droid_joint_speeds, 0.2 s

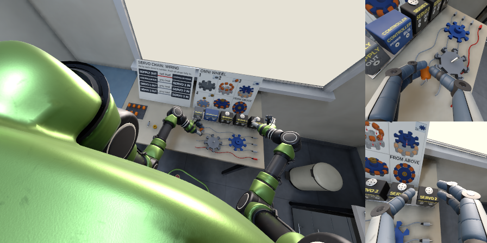R joints 9 7 91 51 -80 26, 658 -177 197, 82 21 -53, 41 -87 28, 43, tips 0 -30 145, 12 29 147, -12 29 147. L joints 10 -7 90 59 -97 22, 464 112 83, 50 -51 -70, -66 -75 8, 8, tips 0 14 145, 12 -6 144, -12 -16 147. Torso joints 754. Base. Camera 86 32 939, 38 23 -90, 52 -85 0

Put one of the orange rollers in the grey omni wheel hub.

[0.00, 0.00, 0.01, 0.00, 0.00, 0.00, 0.66, 0.000, 0.000, 0.000, 0.000, 0.000, 0.000, 0.000, 0.000, 0.000, -0.33, 0.34, -0.72, 0.13, 0.12, -0.28, 1.00, 0.000, 0.007, 0.004, 0.000, 0.000, 0.000, 0.000, 0.000, -0.005, 0.000, 0.000, 0.000, 0.00]
